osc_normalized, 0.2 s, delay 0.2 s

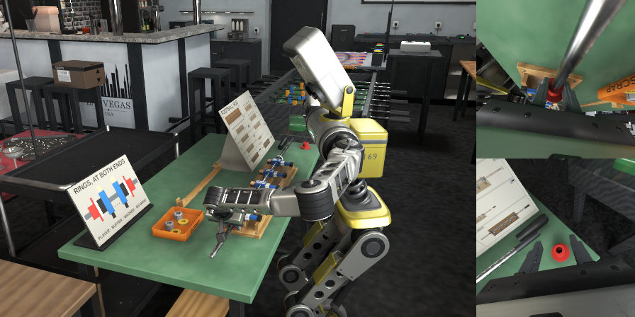R 16 -593 83, 49 -59 -65, -77 -64 0, 53. L 390 211 46, -22 -60 -77, 94 -35 0, 26. Base. Camera 391 1353 740, -1 -93 -38, -100 2 0

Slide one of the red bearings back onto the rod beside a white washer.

[0.000, 0.000, 0.000, 0.000, 0.000, 0.000, 0.04, 0.000, 0.000, 0.000, 0.000, 0.000, 0.000, 1.00, 0.000, 0.000, 0.000]
